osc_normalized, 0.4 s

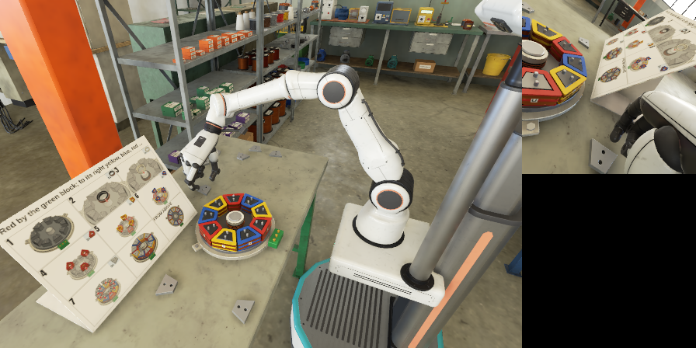R 680 110 25, 1 3 -100, 24 97 3, 34, tips 22 28 162, 22 104 162, 9 62 105, -14 57 93, -31 56 84. Base. Camera 166 790 660, 32 -75 -58, -92 -39 0

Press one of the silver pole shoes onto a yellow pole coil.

[-0.005, 0.004, -0.001, 0.000, 0.000, 0.000, 0.51, 0.000, 0.000, 0.000, 0.000, 0.000, 0.000, 0.000, 0.000, 0.000, 0.000, 0.000, 0.000, 0.000, 0.000, 0.000, 0.000, 0.000, 0.000]
